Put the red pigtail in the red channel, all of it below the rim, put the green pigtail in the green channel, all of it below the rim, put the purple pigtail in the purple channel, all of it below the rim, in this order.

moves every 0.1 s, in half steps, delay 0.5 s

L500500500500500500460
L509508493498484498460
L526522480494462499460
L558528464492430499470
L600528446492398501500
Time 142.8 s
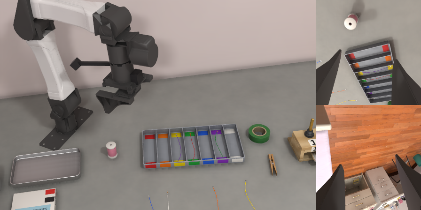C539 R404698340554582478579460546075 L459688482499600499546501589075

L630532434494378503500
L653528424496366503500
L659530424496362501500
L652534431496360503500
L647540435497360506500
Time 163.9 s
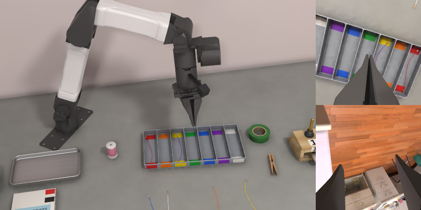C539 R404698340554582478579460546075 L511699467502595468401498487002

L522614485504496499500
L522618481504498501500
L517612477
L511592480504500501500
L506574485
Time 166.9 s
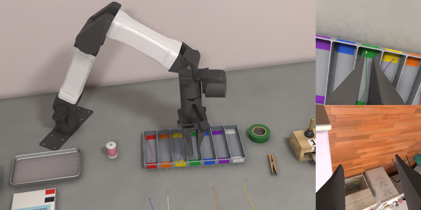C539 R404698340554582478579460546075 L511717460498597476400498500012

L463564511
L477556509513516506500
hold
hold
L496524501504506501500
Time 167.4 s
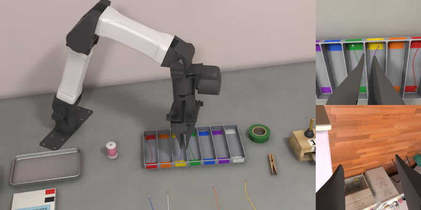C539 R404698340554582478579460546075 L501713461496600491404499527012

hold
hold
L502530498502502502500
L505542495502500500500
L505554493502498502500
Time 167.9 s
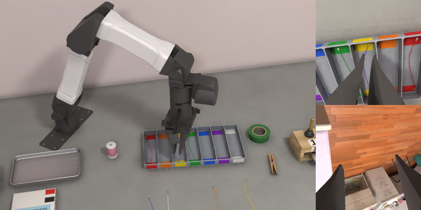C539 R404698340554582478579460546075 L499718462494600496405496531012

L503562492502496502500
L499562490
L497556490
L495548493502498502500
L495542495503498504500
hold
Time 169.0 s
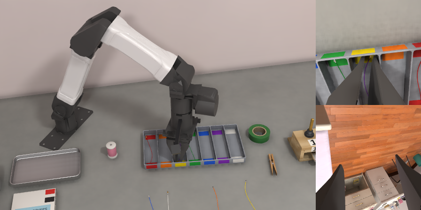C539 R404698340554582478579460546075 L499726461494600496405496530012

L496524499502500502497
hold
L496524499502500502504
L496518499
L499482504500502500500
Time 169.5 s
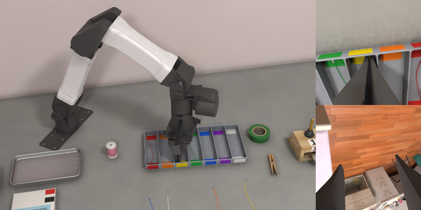C539 R404698340554582478579460546075 L499726461494600496405495530002

L499440508500502498500
L492402515498502502500
L487364520497502505500
L493332521492504499500
L502322526489502495500
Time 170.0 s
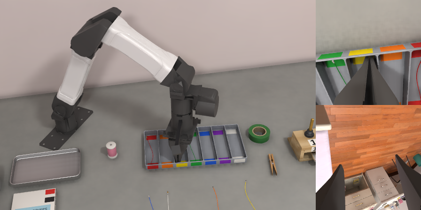C539 R404698340554582478579460546075 L499726461494600496405496530002

L526354527489502495500
L556396523489500495500
L587442518489500493500
L609480513489498493500
L613514513491498493500
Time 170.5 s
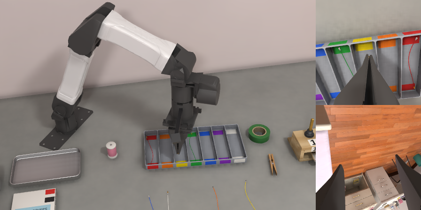C539 R404698340554582478579460546075 L500714462494600495405496531002

L606526510491498493500
L588528508493498495500
L574526506493500495500
L551526505
L531530504498500502500
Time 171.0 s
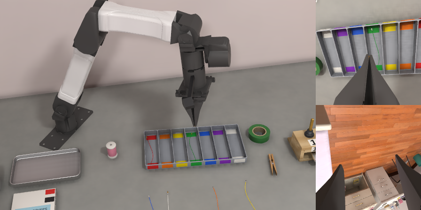C539 R404698340554582478579460546075 L514695465504599489405508529002

L515528504
hold
hold
L504508501
hold
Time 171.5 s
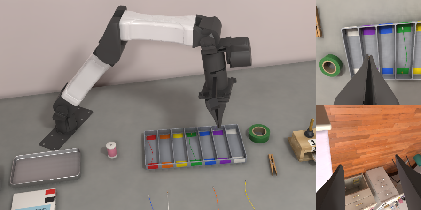C539 R404698340554582478579460546075 L528699466509599486405513527002

hold
hold
hold
hold
hold
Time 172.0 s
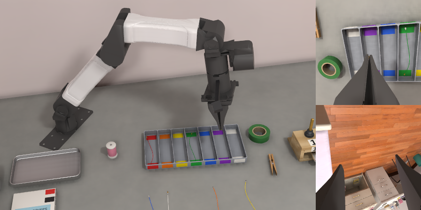C539 R404698340554582478579460546075 L529701466508599486405512527002

hold
hold
hold
hold
hold
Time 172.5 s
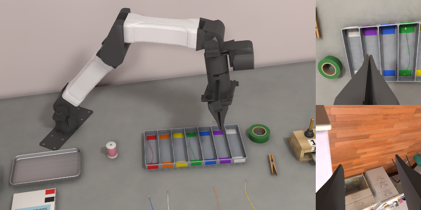C539 R404698340554582478579460546075 L529701466508599486405512527002

hold
hold
hold
hold
hold
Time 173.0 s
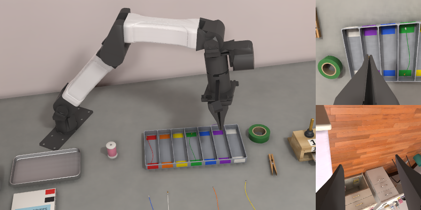C539 R404698340554582478579460546075 L529701466508599486405512527002

hold
hold
hold
hold
hold
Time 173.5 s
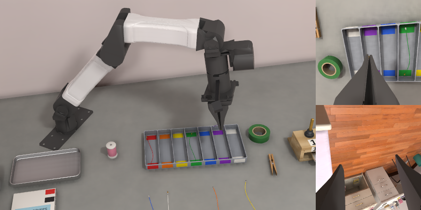C539 R404698340554582478579460546075 L529701466508599486405512527002

hold
hold
hold
hold
hold
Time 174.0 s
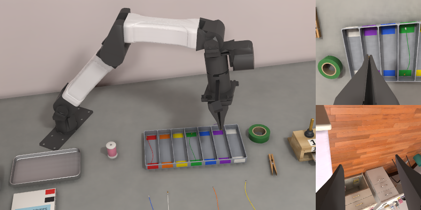C539 R404698340554582478579460546075 L529701466508599486405512527002

L513514492492506499500
L522520485486510498500
L528532482482514498500
L532546483482514500500
L529560490486512504500
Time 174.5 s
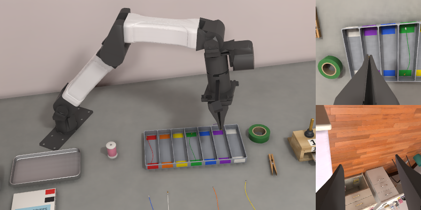C539 R404698340554582478579460546075 L529701466508599486405512527002

L521570493491512507500
L509582489497512510500
L502588484502512512500
L497590480504512512500
L499588480506510511500
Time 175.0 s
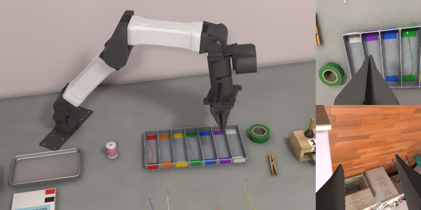C539 R404698340554582478579460546075 L531704465507598481406512530002

L500580482505508509500
L500570484505508507500
L503560490
L507546493504506501500
hold
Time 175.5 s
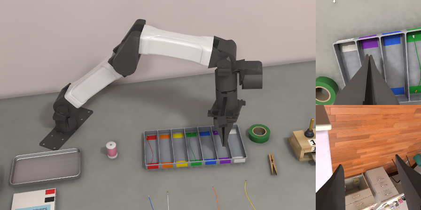C539 R404698340554582478579460546075 L531716464499598480406506535002

hold
L507522495502504500500
hold
L505516495
hold
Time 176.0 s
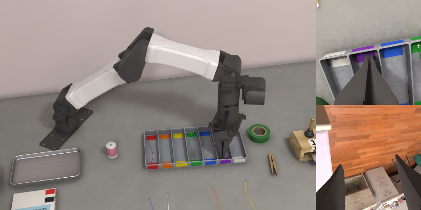C539 R404698340554582478579460546075 L530724462493598482407501537002

hold
hold
L501516496502504500510
hold
hold
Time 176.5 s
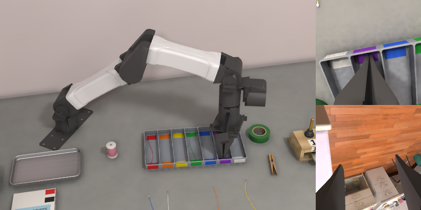C539 R404698340554582478579460546075 L531725462494598482407501537002

hold
L501510496
L503478495499500496500
L503446495499498492500
L497434496499496492500
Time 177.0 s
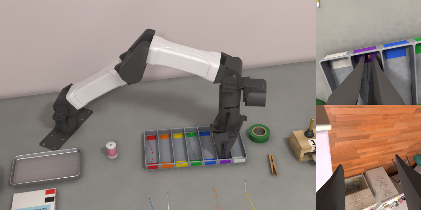C539 R404698340554582478579460546075 L531725462494598482407501537012

L490424499499494494500
L486404504508494487500
L485382510517494479500
L474372516523496477500
L460370518527498476500
L448386517526498480500
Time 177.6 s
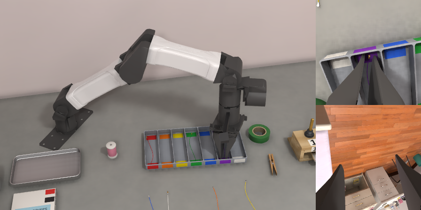C539 R404698340554582478579460546075 L531724462493598482407500537012

L446406516522498487500
L452432515517498492500
L461454513513498494500
L471474510
hold
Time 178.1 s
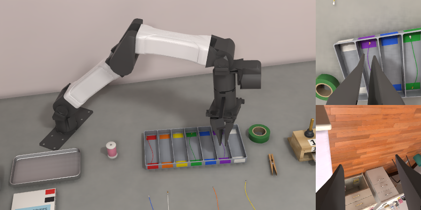C539 R404698340554582478579460546075 L529710462503599487407508535012

L484488504
hold
hold
hold
hold
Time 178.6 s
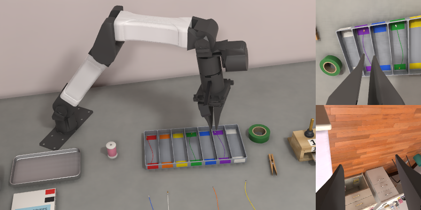C539 R404698340554582478579460546075 L523698464510599495407511536012

hold
hold
hold
hold
hold
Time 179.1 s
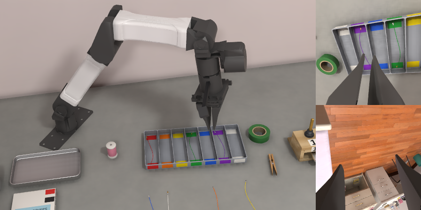C539 R404698340554582478579460546075 L522699465509600497407510536012

hold
hold
hold
hold
hold
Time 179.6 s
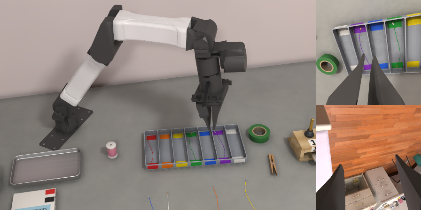C539 R404698340554582478579460546075 L522699465509600497407510536012

hold
hold
hold
hold
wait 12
L492482499
done
